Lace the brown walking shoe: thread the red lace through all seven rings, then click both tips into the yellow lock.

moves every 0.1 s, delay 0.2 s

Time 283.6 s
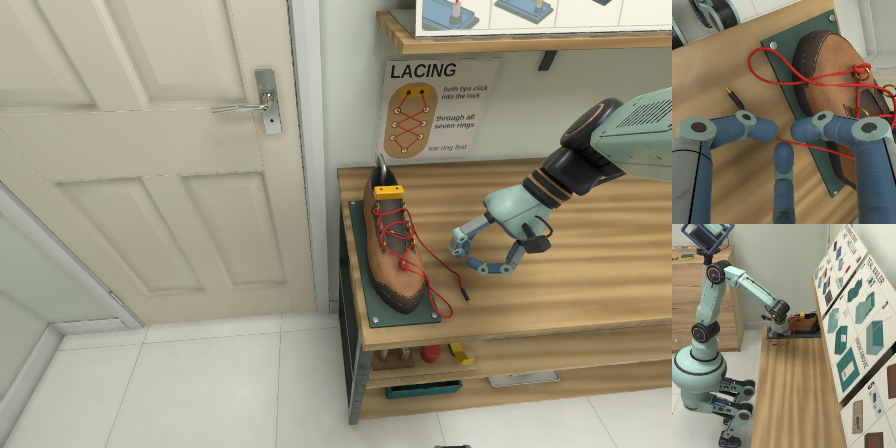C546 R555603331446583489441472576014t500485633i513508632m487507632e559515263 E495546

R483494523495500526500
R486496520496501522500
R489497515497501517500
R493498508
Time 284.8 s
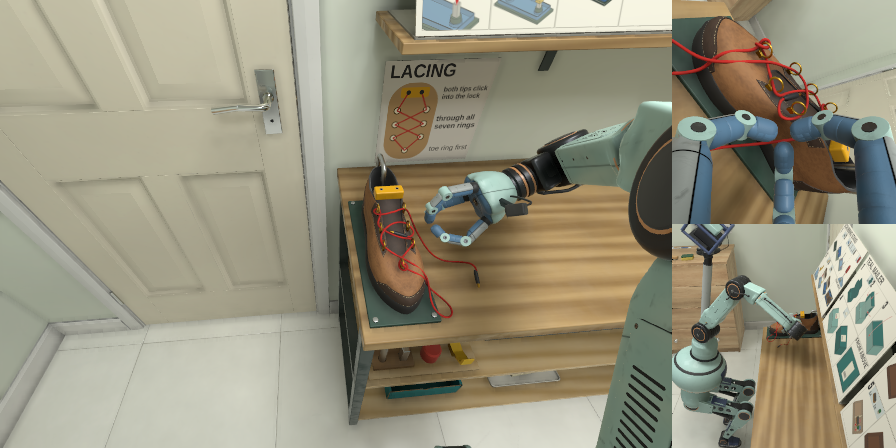C546 R543598345412543481461455580014t500485632i513507632m487507632e568530285 E495546

hold
hold
hold
hold
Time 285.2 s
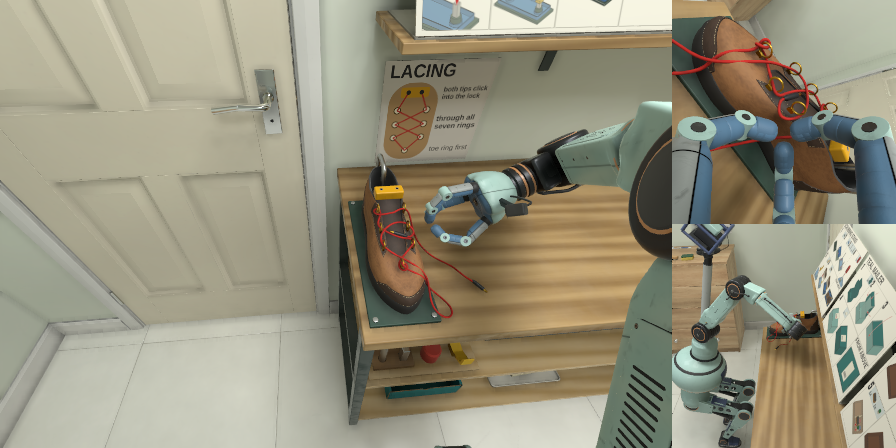C546 R543598345412543481461455580014t500485632i513507632m487507632e568530285 E495546

hold
hold
hold
hold
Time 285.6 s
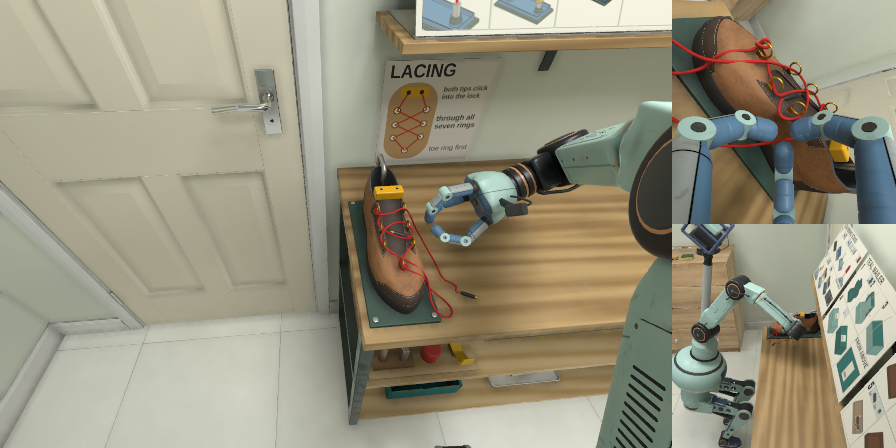C546 R543598345412543481461455580014t500485632i513507632m487507632e568530285 E495546

hold
hold
hold
hold
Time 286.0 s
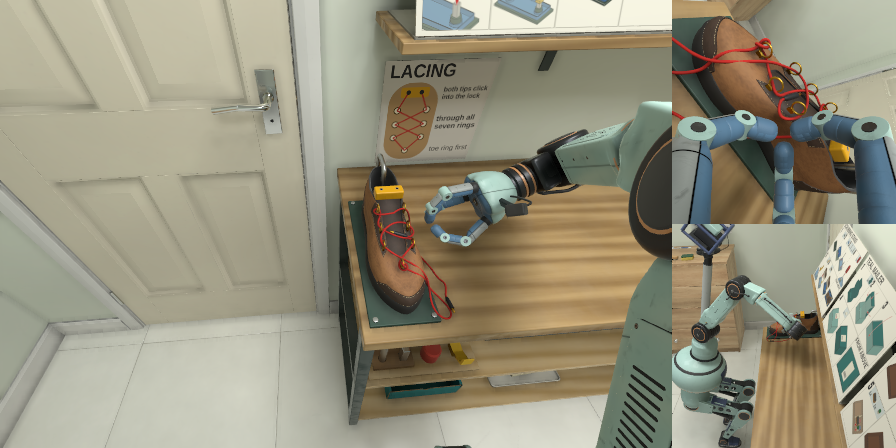C546 R543598345412543481461455580014t500485632i513507632m487507632e568530285 E495546

hold
hold
hold
hold
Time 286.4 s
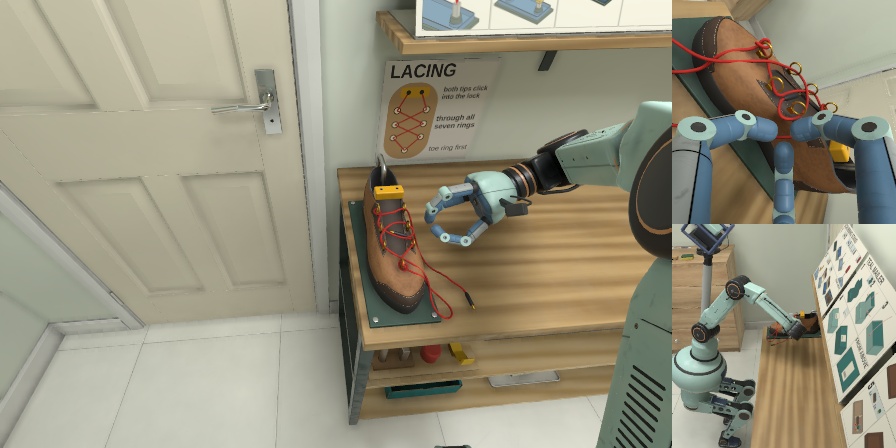C546 R543598345412543481461455580014t500485632i513507632m487507632e568530285 E495546

hold
hold
hold
hold
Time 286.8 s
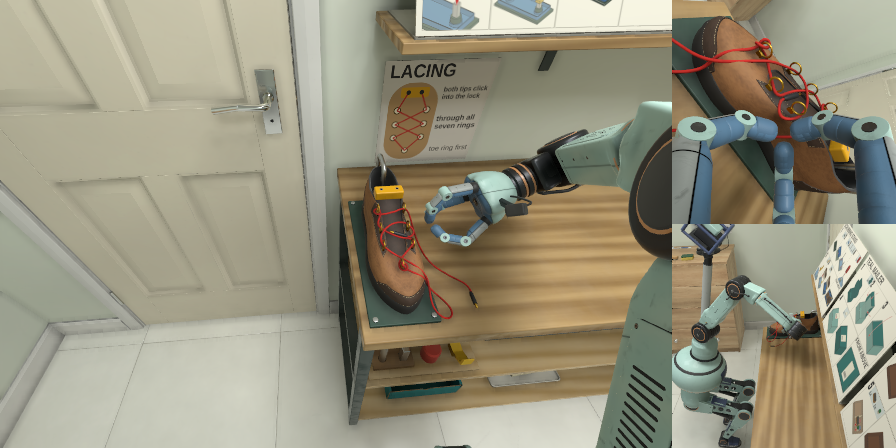C546 R543598345412543481461455580014t500485632i513507632m487507632e568530285 E495546

R495504499508497502500
R490507497515493503500
R487508497513494503500
R488506498508497501500
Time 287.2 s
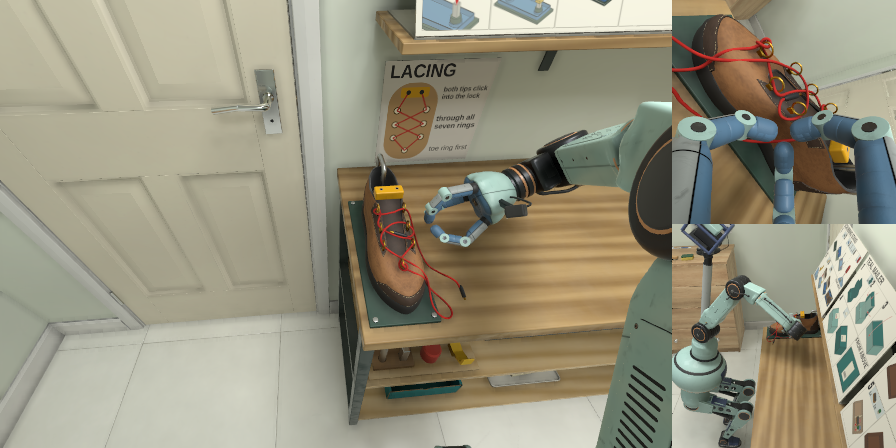C546 R542599345412543482460451577014t500485632i513507632m487507632e568530285 E495546

R493504498
hold
R500500500
hold
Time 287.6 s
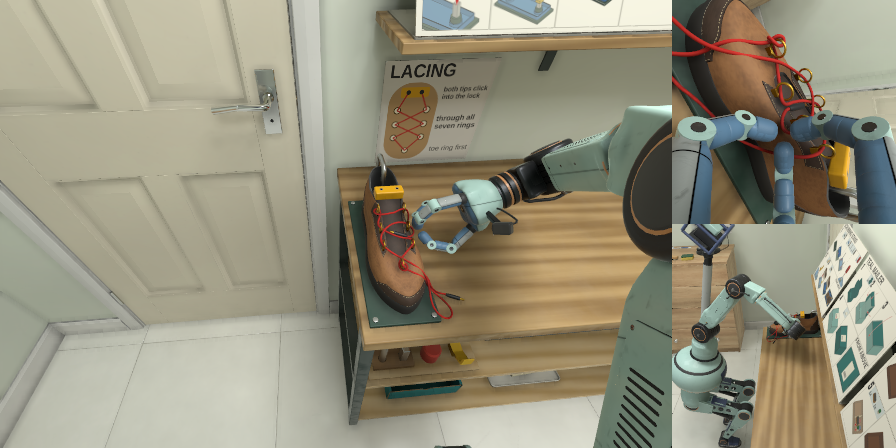C546 R537601343412543482457440567014t500485632i513507632m487507632e566529285 E495546

hold
hold
R499501500
R498501500
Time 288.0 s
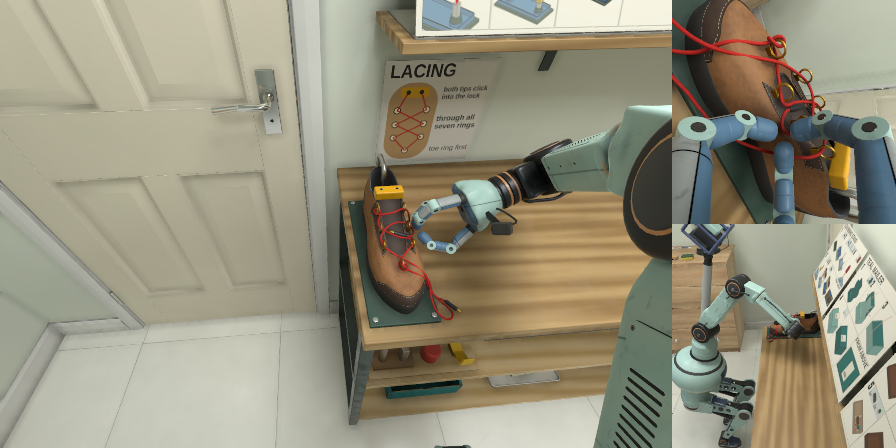C546 R537601343412543482457440568014t500485632i513507632m487507632e566529284 E495546

R497502499
R496502499
R496502499
R496501499
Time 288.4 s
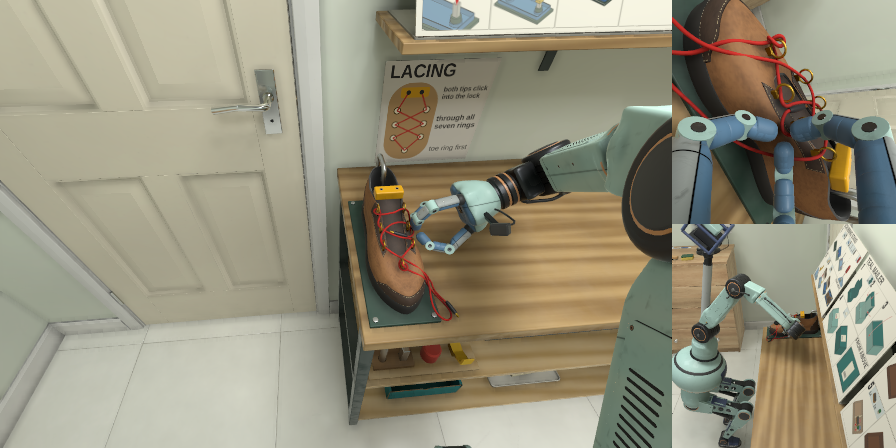C546 R537602343412543482457440568014t500485632i513507632m487507632e566529284 E495546

R497501499
R500500500
Ri501501502
hold
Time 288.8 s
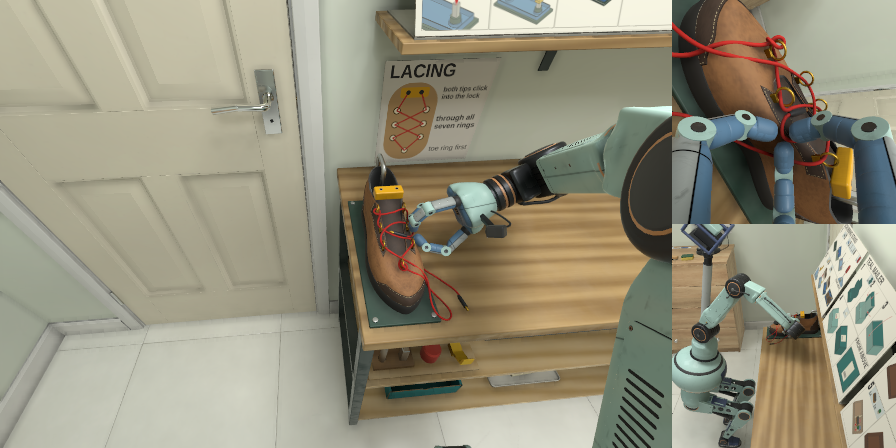C546 R535602343412543482457440568013t500485632i512507631m487507632e565529284 E495546

hold
hold
hold
hold
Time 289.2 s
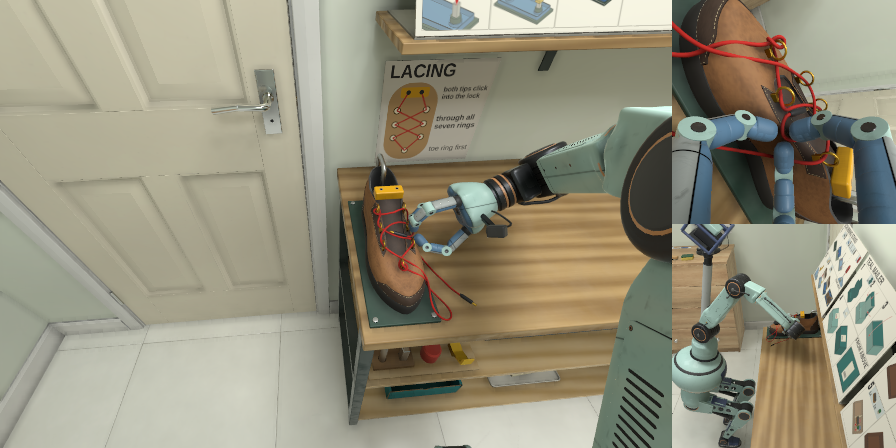C546 R535602343412543482457440568013t500485632i512507632m487507632e565529284 E495546

hold
Rt500505500i496498501m504498500
hold
Rt500505500i496498500m504498500
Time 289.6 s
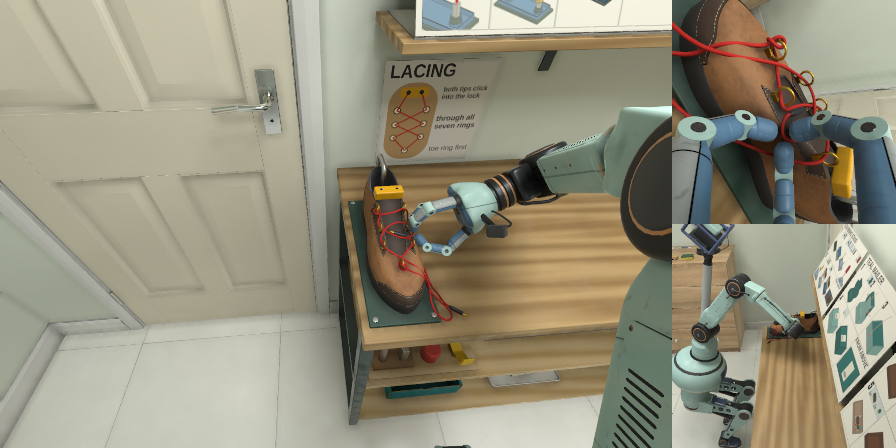C546 R535602343412543482457440568013t500485632i512507632m487507632e565529284 E495546

Rt500504500i495497500m504498500
Rt500504500i495497500m504498500
Rt500505500m504497500
Rt500505500i494497499m505497500
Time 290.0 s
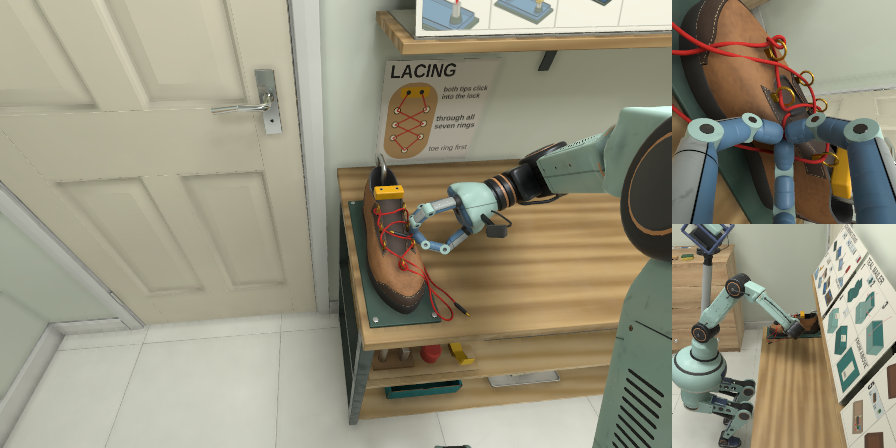C546 R535602343412543482457440568003t500491632i508505633m491505633e565529284 E495546

R499501500t500501499i499499498m506497499
Rm507496498
Rt500504497i495497496m504497496
R499500500t500507496i491496494m506497494
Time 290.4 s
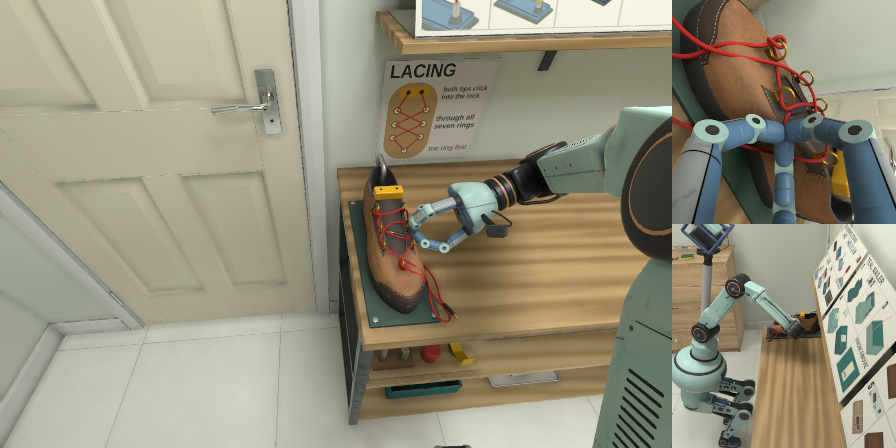C546 R536602343412543482457440568000t500492635i507504635m493504635e565529284 E495546

Ri490496494m506497494
Rt500507496m507496494
hold
hold
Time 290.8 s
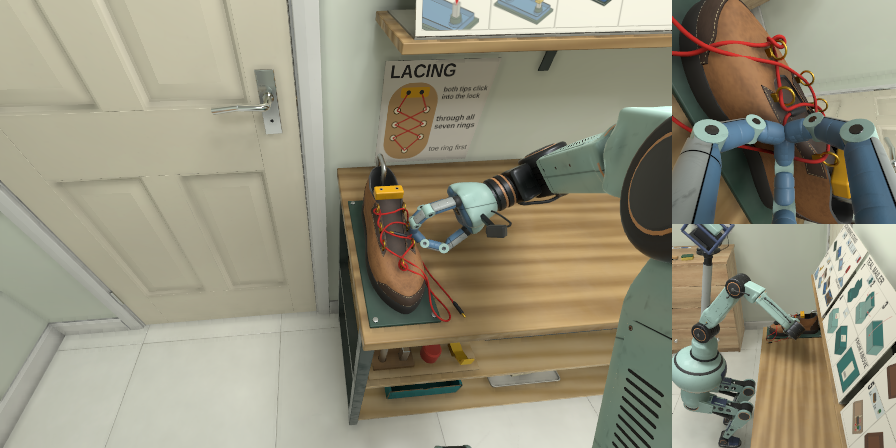C546 R535602343412543482457440568000t500493633i508504634m494504634e565529284 E495546

hold
hold
hold
hold
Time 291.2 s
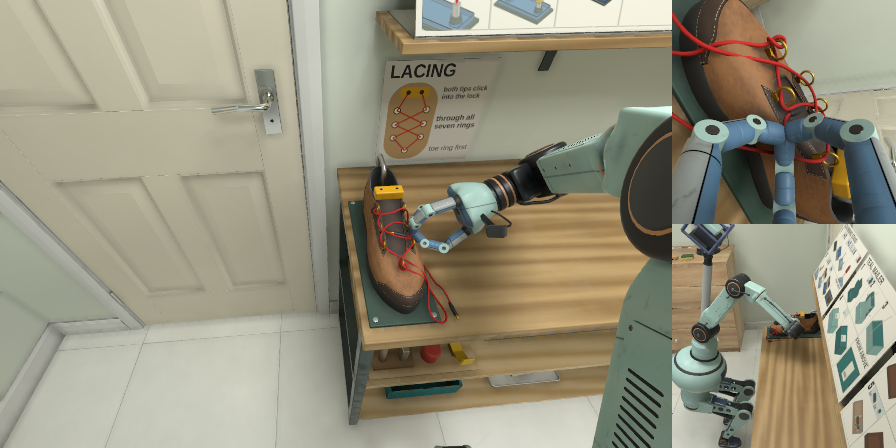C546 R535602343412543482457440568000t500493633i508504634m494504634e565529284 E495546

hold
R501498500
R503495501
R506492501t500505497m506496495
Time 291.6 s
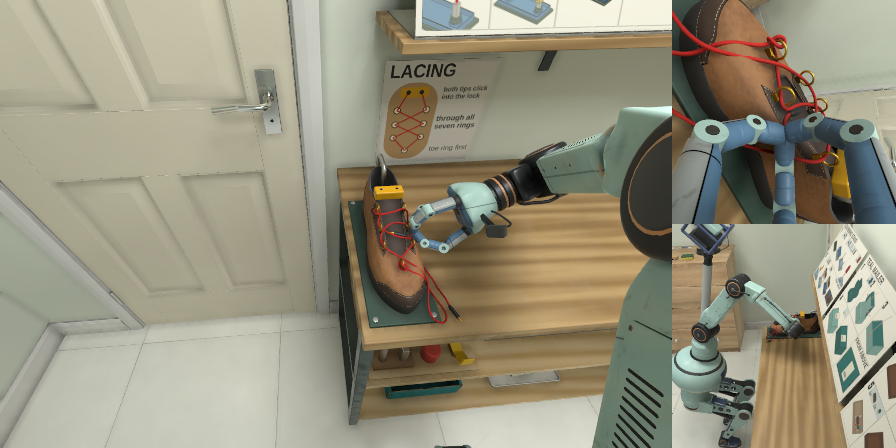C546 R535602343412543482457440568000t500493633i508504634m494504634e565529284 E495546

R507490501t500504497i493496496m504497496
R508488501
R507485500
R507483500t500504498
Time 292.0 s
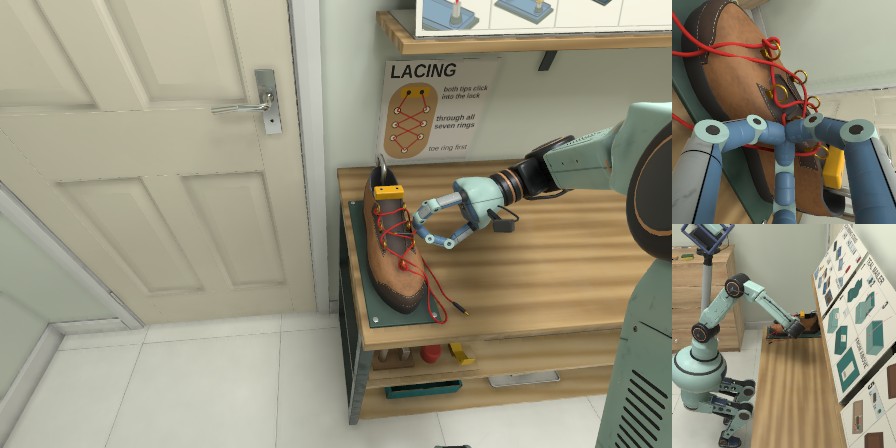C546 R538599343412543482457440568000t500493634i508504634m494504634e566528284 E495546

R507483499
R506485499
R504489500
R502494500
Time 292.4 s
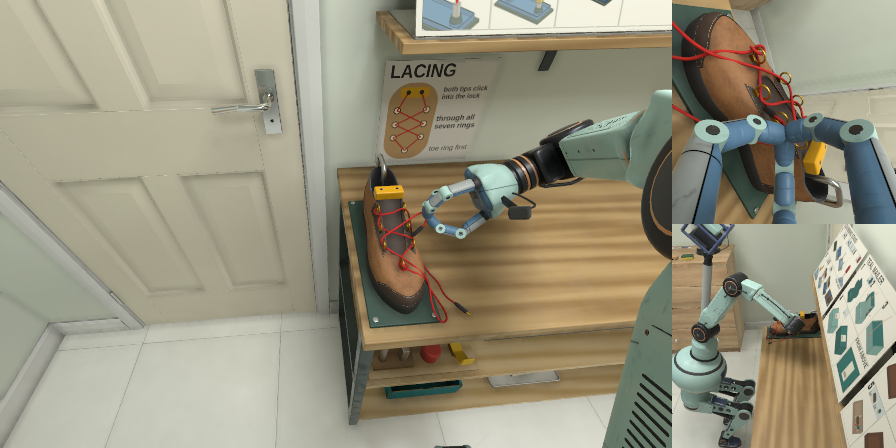C546 R541592343412544482457440568000t500493634i508504635m494504634e566527282 E495546

hold
hold
hold
hold
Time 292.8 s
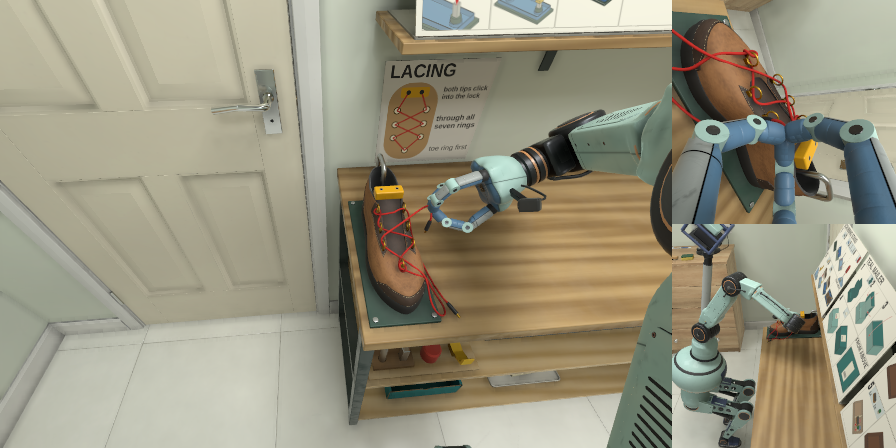C546 R542589343412543482457440568000t500493634i508504635m494504634e566526281 E495546

hold
hold
hold
hold
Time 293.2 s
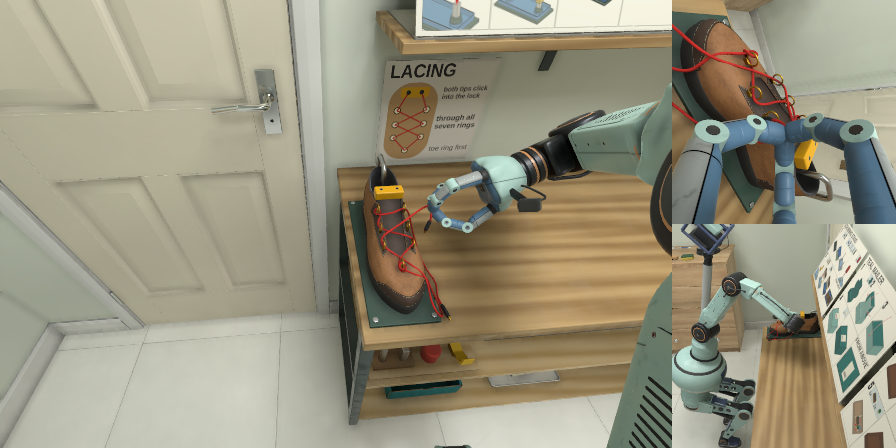C546 R542589343412543482457440568000t500493634i508504635m494504634e566526281 E495546

hold
R505501500499503494500
R510501501497506487500
R514501500495510481500
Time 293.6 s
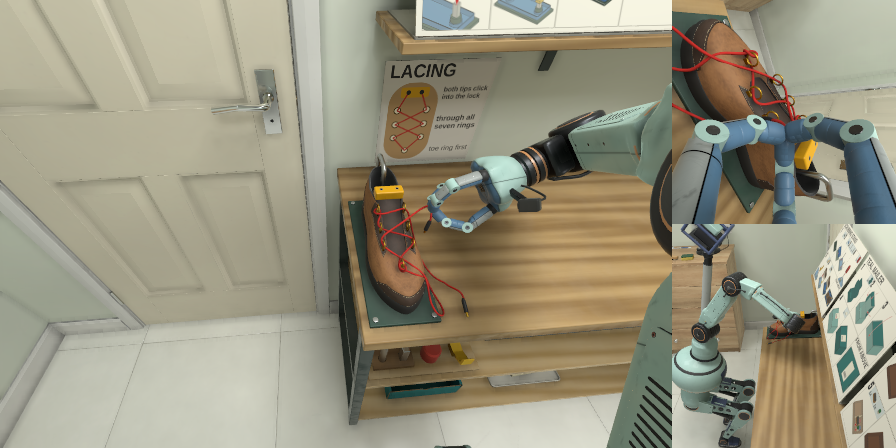C546 R542589343412543482457440568000t500493634i508504635m494504634e566526281 E495546

R517503501494512477500
R518503501494513475500
R518503501494513474500t500504497
R518504501494512475500t500505497i492496495m505496496
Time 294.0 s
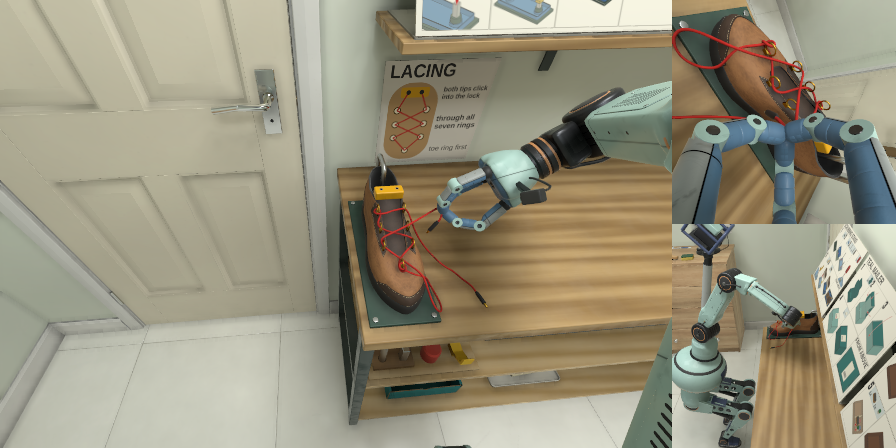C546 R548591344424564490453456577000t500493634i507504635m494504634e564521274 E495546

R518504502494512475500m507496495
R519504502494513474500t500505496i492495494
R522505502495513474500t500506496i491495493m508496494
R526507503496513474500
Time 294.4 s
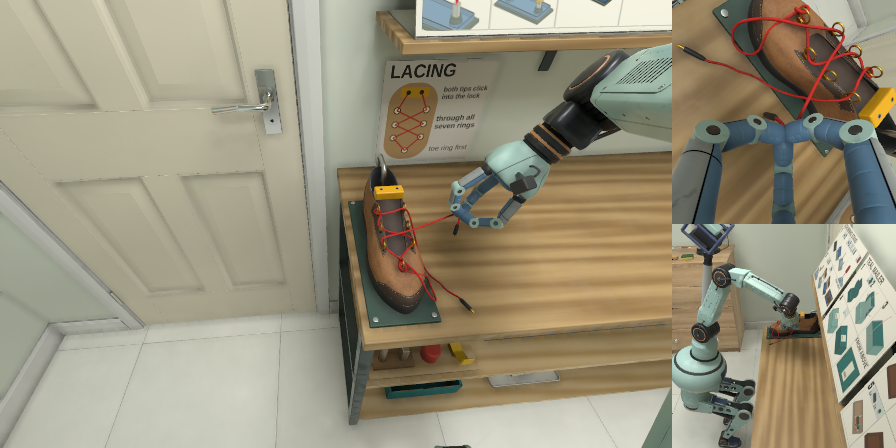C546 R557593345450587495457481588000t500494634i507504635m493503634e560517268 E495546

R531509504497512475500
R539513506499510478500
R548516507503508483500
R553518508507503491500
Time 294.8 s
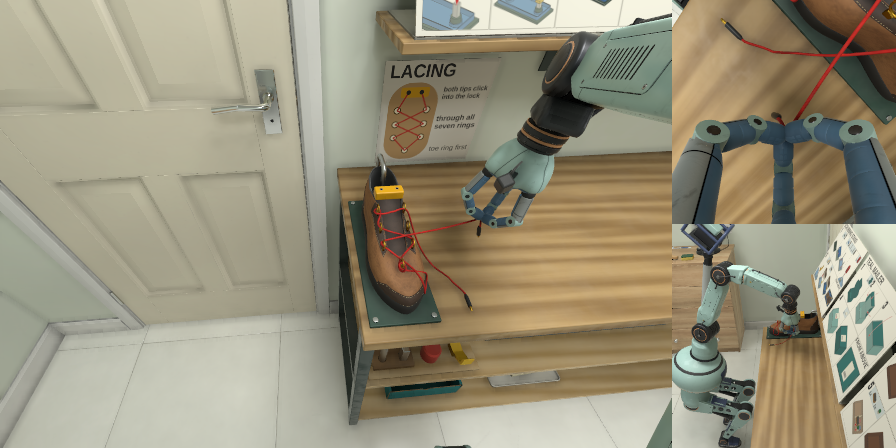C546 R569596346485599496472500596000t500494634i507504635m493503634e557516266 E495546

R554520507510498498500
R549522507511496501500
R541524506510496501500
R517524503506498500500
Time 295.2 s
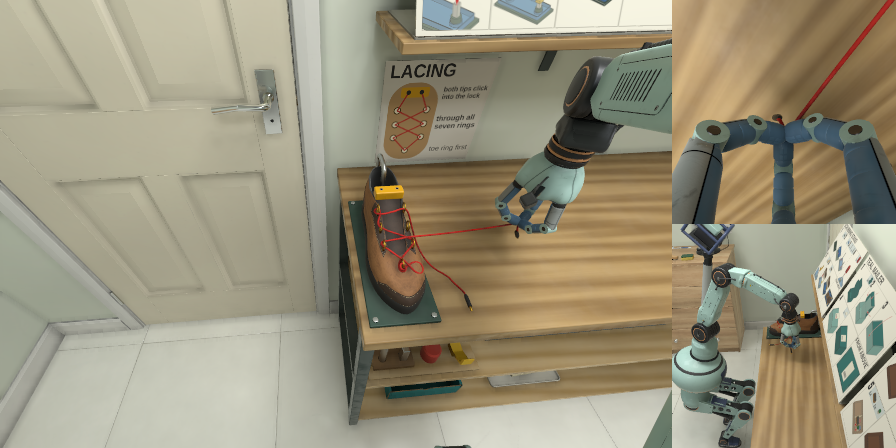C546 R591603350499600505477495597000t500494634i507504635m493503634e561518268 E495546

R495524500503499500500
R481521498
R478518497t500504497i493496495m506497495
R481512498t500503498i494496496m505498497
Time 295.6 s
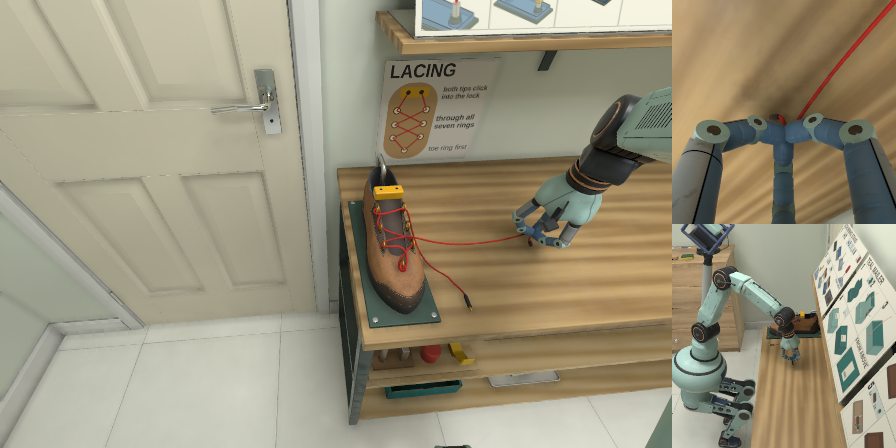C546 R600614352498599514474486595000t500494634i507504635m493503634e564519270 E495546

R487507499
R493503499
Rm505498496
R500500500
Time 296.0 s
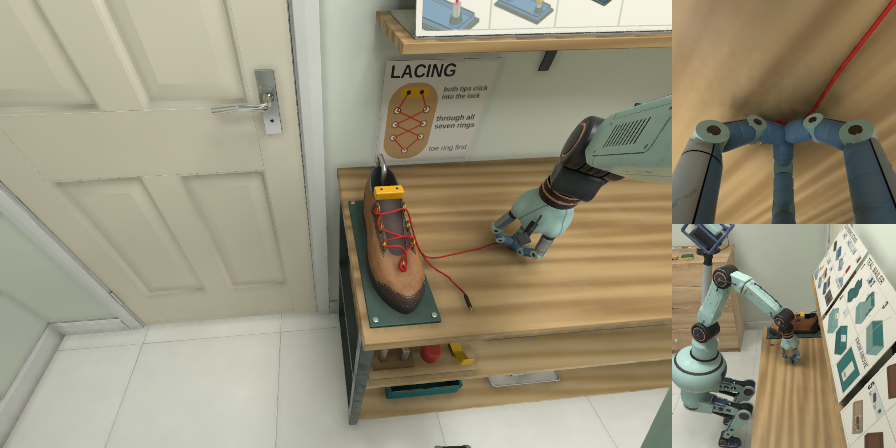C546 R592619351498599515473485595000t500494634i507504635m493503634e562519270 E495546

hold
hold
hold
hold
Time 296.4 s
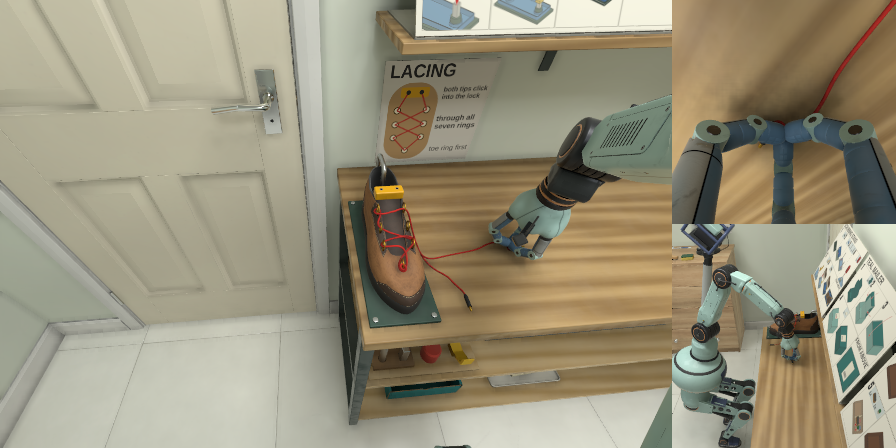C546 R592619351498599515473485595000t500494634i507504635m493503634e562518269 E495546

hold
hold
Rt500501498i496498496m503499497
Rt500496498i501501497m498502497
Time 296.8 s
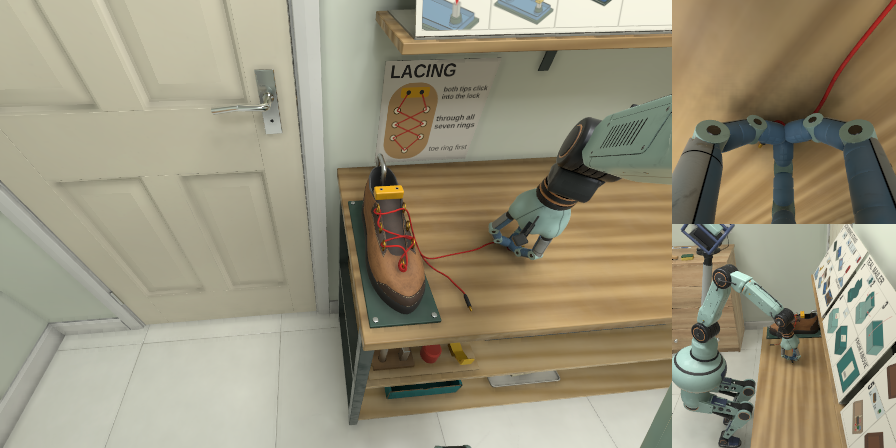C546 R592619351498599515473485595000t500494634i507504635m493503634e562518269 E495546

Rt500491499i506504498m494504498
Rt500491500i507504499m493505499
Rt500493500
Rt500497500
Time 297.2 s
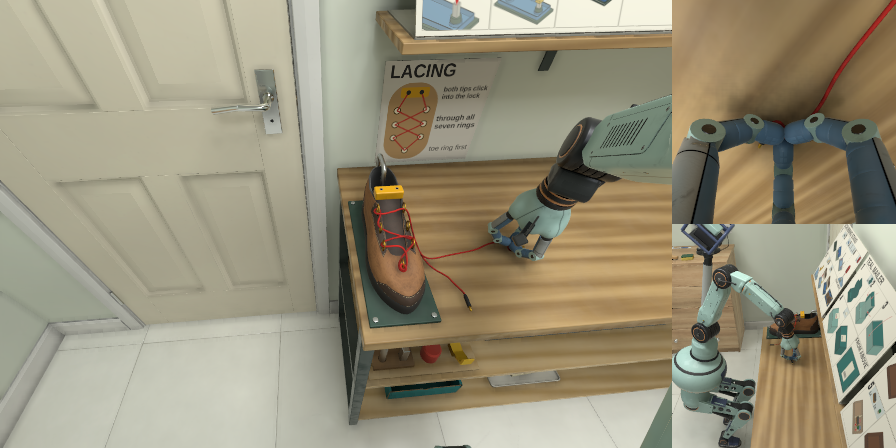C546 R592619351498599515473485595004t500490632i509505633m491505632e562518270 E495546

hold
hold
hold
hold
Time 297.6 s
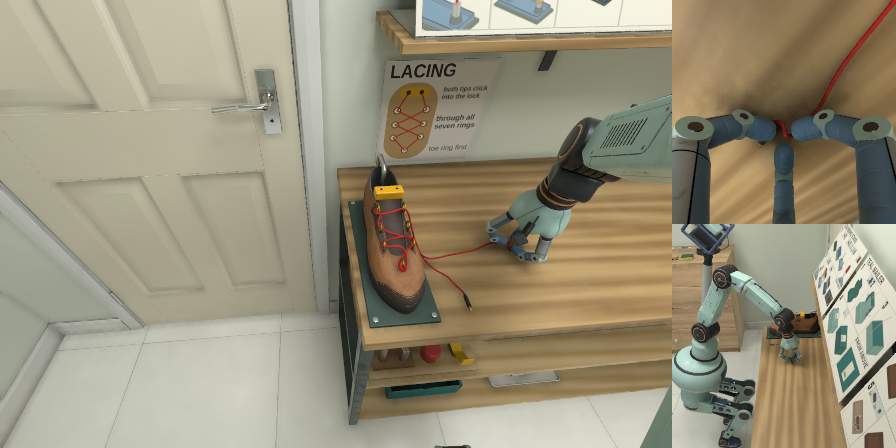C546 R592619351498599515473485595017t500483632i514508633m486508632e562518270 E495546

hold
hold
hold
R500493500499499499500
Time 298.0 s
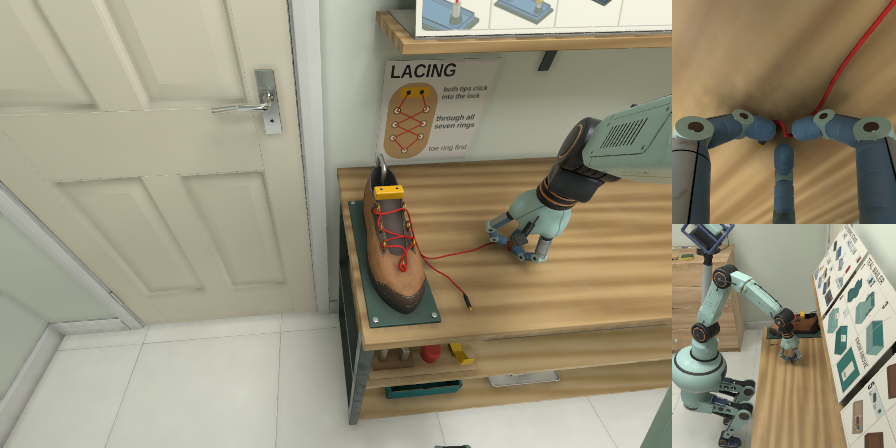C546 R592619351498599515473485595017t500483633i514508633m485508632e562518270 E495546

R500486500499496498500
R499486499497487495500
R499490498495478491500
R499493499493472489500
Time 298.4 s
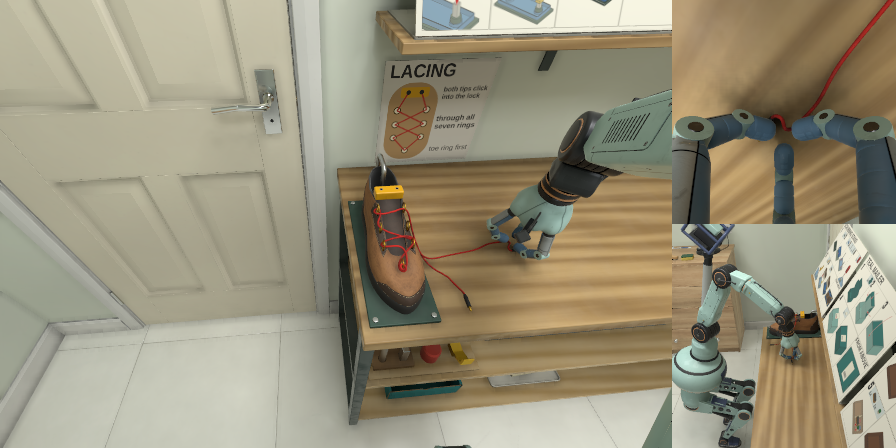C546 R592616351499599514471486595017t500483633i514508633m485508632e561518269 E495546

R499494499493469488500
R498495498493468487500
R498495498493468487500
R499497497492469487500
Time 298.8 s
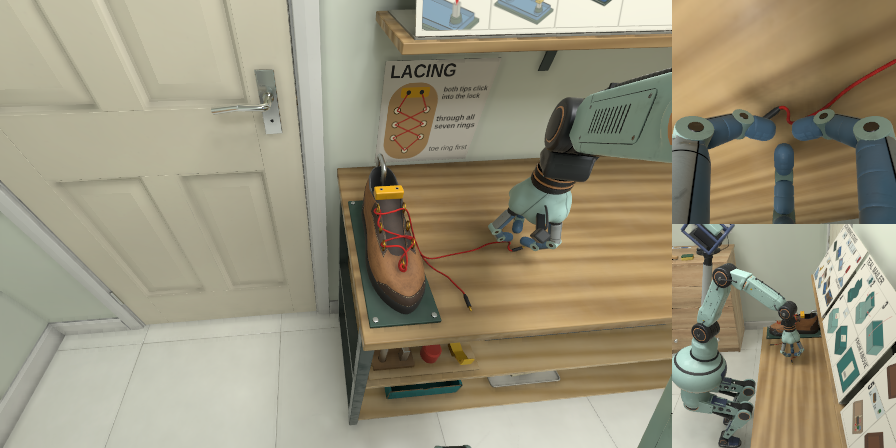C546 R592613350510599507435501576017t500483633i514508633m485508632e559518269 E495546

R499498497492469487500
R498497497493468487500
R499496498493469487500
R499497497493469487500
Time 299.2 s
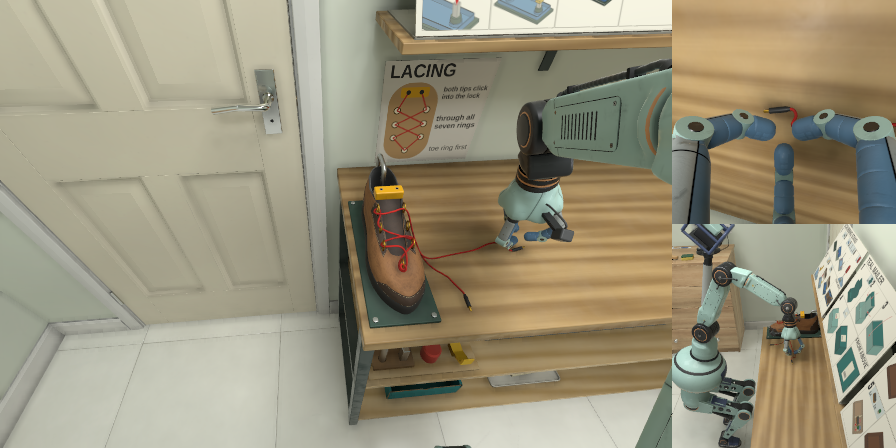C546 R591611349527596505410523537017t500483633i514508633m485508632e557517267 E495546

R499498497493469487500
R499498497494474489500
R499498498496481492500
R500499499498490496500
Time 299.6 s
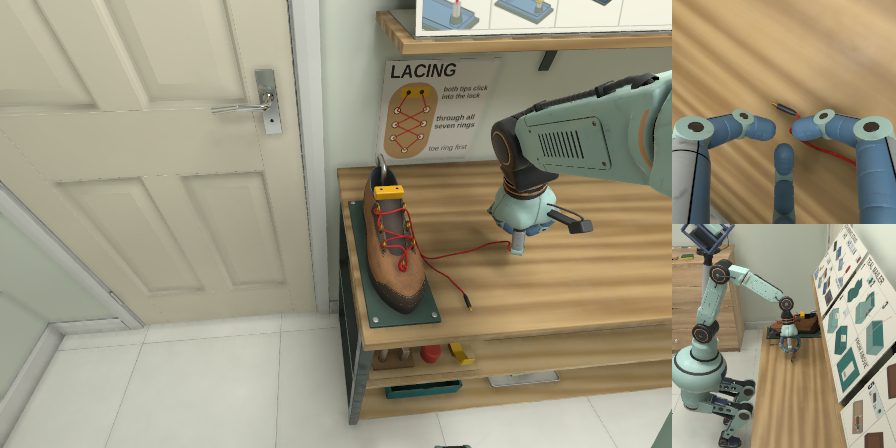C546 R591610348541590511410542490017t500483633i514508633m485508632e555515263 E495546

R500500499
hold
hold
R504509502
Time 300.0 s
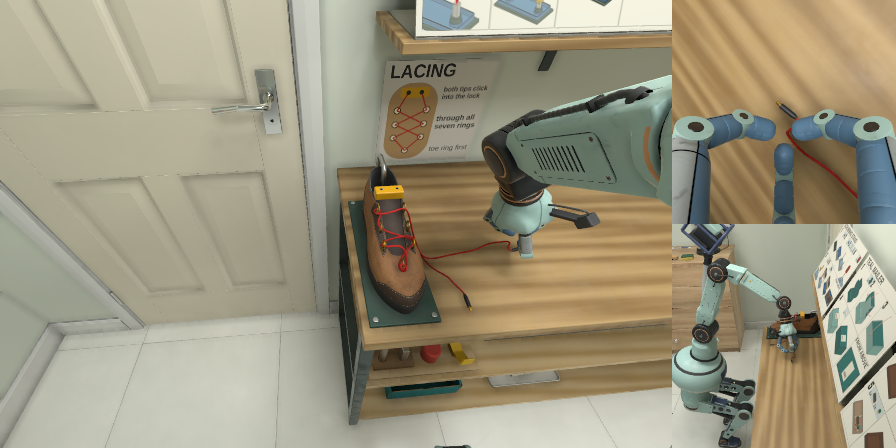C546 R591609348545588515417548472017t500483633i514508633m485508632e554514260 E495546

R507518504
R508521504
R506519503
R503516501
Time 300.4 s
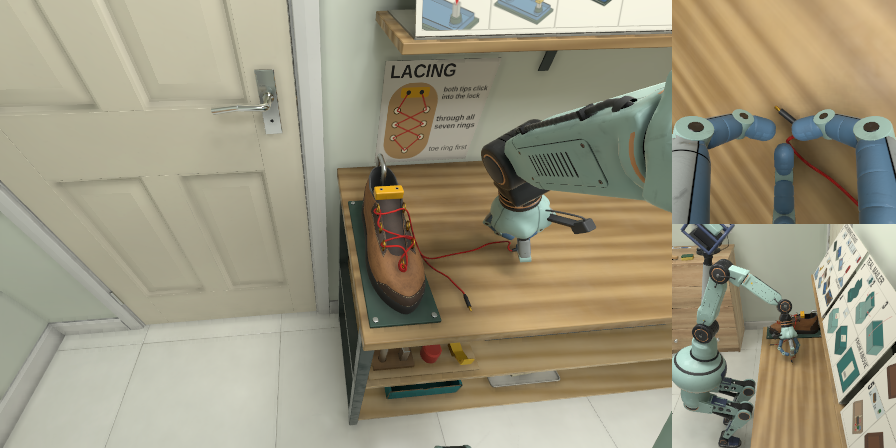C546 R593614349545588515417548472017t500483633i514508633m485508632e554515263 E495546

R501513500
R500507500
hold
Rm500501502
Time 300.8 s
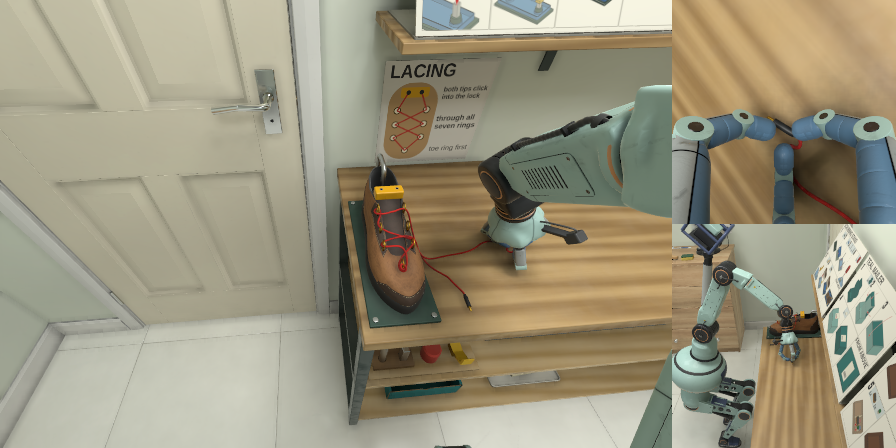C546 R594620349545588515417548472017t500483633i514508633m486508631e555517267 E495546

hold
hold
Rm499502502
R501502500
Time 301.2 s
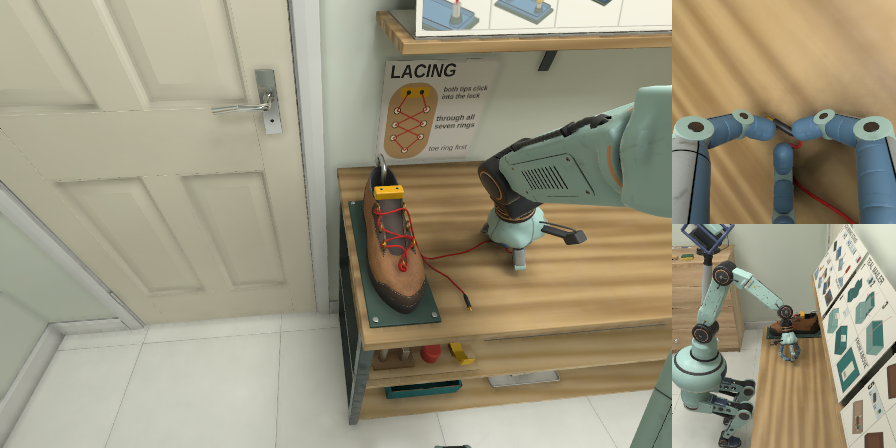C546 R594620349545588516417548472016t500483633i514508633m486507632e555517267 E495546

R501504500
R501505500
R501500500m498503503
hold
